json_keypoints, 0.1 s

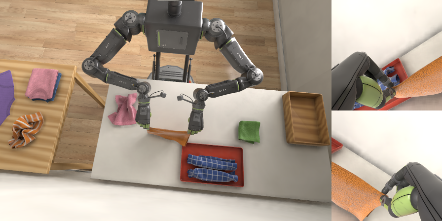R 552 -84 122, 39 9 -92, 92 1 40, 0, tips 15 41 122, 17 57 124, 7 45 63, -10 43 56, -22 42 51. L 561 146 125, 41 -8 -91, -91 0 -42, 0, tips 15 -33 124, 17 -47 124, 6 -45 63, -10 -43 56, -22 -42 51. Base. Camera 751 34 1125, -29 -3 -96, -10 99 0
{"right": {"points": [505.2, -94.5, 232.1, 543.2, -84.2, 118.2, 561.5, -84.0, 126.1], "thumb": [14.8, 40.9, 121.9], "index": [17.3, 57.3, 124.2], "middle": [6.6, 45.1, 62.9], "ring": [-9.9, 42.7, 56.2], "little": [-22.0, 42.0, 51.0]}, "left": {"points": [511.3, 154.9, 233.6, 551.8, 145.6, 120.6, 570.0, 145.6, 128.9], "thumb": [15.2, -33.4, 123.9], "index": [17.4, -47.4, 124.4], "middle": [6.3, -44.6, 62.9], "ring": [-10.0, -43.1, 55.9], "little": [-21.8, -41.9, 50.8]}, "base": [0.0, 0.0, 0.000]}

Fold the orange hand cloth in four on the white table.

{"right": {"points": [488.8, -94.3, 220.6, 531.2, -84.1, 108.3, 549.2, -83.9, 116.9], "thumb": [18.5, 65.3, 109.9], "index": [20.9, 31.9, 111.4], "middle": [6.6, 45.2, 62.9], "ring": [-10.0, 42.1, 56.7], "little": [-21.4, 41.3, 51.2]}, "left": {"points": [496.0, 155.1, 221.7, 540.4, 145.7, 110.2, 558.3, 145.7, 119.1], "thumb": [18.6, -64.5, 109.8], "index": [23.7, -16.9, 105.7], "middle": [6.3, -43.9, 63.5], "ring": [-10.3, -42.6, 56.1], "little": [-21.4, -41.8, 51.0]}, "base": [0.1, -0.1, 0.000]}
